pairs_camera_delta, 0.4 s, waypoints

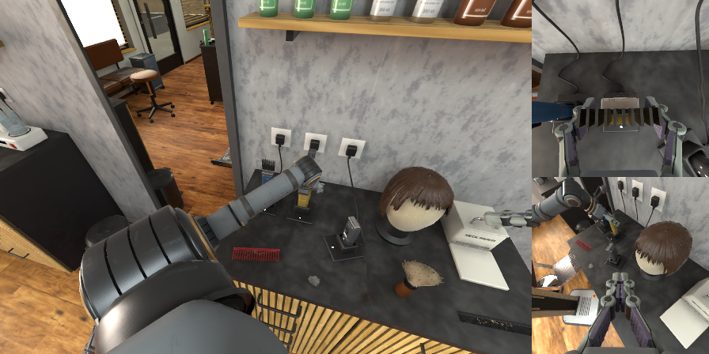R 472 85 460, -54 14 83, 79 -26 56, 0. L 145 36 815, 17 23 96, 96 19 -21, 80. Camera 710, 0 -74 -68

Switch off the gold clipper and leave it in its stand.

R: position x=+0 y=+0 z=+0 grip=+1 | L: position x=+0 y=+1 z=+0 rotation rx=-0.1 ry=+0.0 rz=+0.0 grip=-40
